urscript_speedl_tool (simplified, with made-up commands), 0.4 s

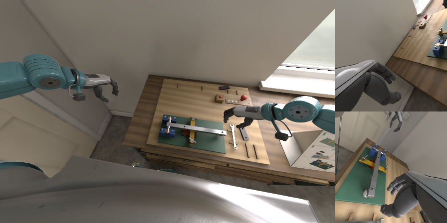R 306 472 236, 0 100 0, -79 0 61, 40, tips 15 20 124, 24 75 126, 6 74 125. L -257 389 329, 0 100 0, -49 0 -87, 33, tips 15 -23 124, 23 -70 126, 7 -71 126. Base. Camera 588, 0 84 53, 100 0 0

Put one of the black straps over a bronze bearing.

right: speedl(in_tool([-0.070, -0.091, 0.000, 0.00, 0.00, -0.71]), a=5)
right: rq_move(149)
right: set_thumb([0.000, 0.000, 0.000])
right: set_index([0.000, 0.000, 0.000])
right: set_middle([0.000, 0.000, 0.000])
left: speedl(in_tool([0.000, 0.000, 0.000, 0.00, 0.00, 0.00]), a=5)
left: rq_move(167)
left: set_thumb([0.000, 0.000, 0.000])
left: set_index([0.000, 0.000, 0.000])
left: set_middle([0.000, 0.000, 0.000])
set_base([0.000, 0.000, 0.000])
